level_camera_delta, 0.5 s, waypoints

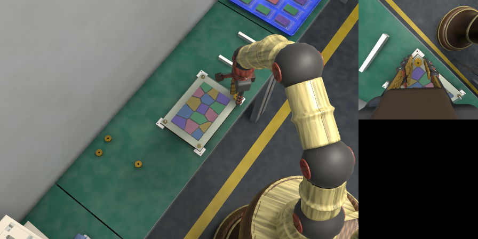R 178 1473 711, 0 100 -1, 14 -1 -99, 34. Base. Camera 1520, -3 92 39, 100 3 0

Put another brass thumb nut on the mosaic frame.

R496487498500499500504 B500500500
